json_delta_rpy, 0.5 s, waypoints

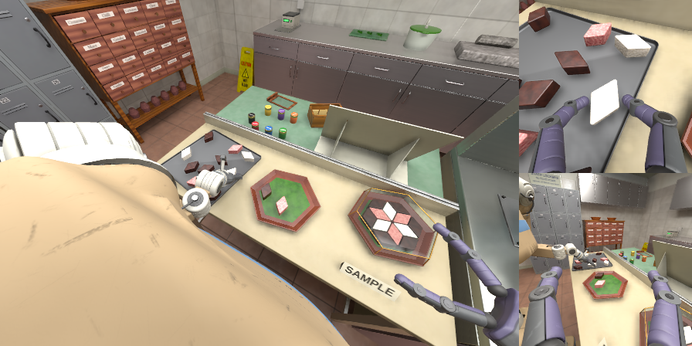R 326 -109 299, 17 98 -7, 98 -17 -2, 126, tips 0 -74 146, 0 74 147. L 310 466 27, 56 42 -72, 60 -80 0, 49, tips 0 33 146, 0 -33 147. Base. Head 44 52. Camera 67 52 631, 44 43 -79, 69 -72 0

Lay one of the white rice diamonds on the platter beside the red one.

{"right": {"position": {"x": 0.3, "y": 0.2, "z": 0.0}, "rotation": {"roll": 0.0, "pitch": -0.1, "yaw": 0.0}}, "left": {"position": {"x": 0.0, "y": 0.1, "z": 0.2}, "grip": 0.18, "thumb": {"thumb_x": 0.0, "thumb_y": -9.1, "thumb_z": -1.2}, "index": {"index_x": 0.0, "index_y": 12.4, "index_z": -2.2}}, "base": {"forward": 0.1, "left": -0.1, "turn_left": 0.0}}
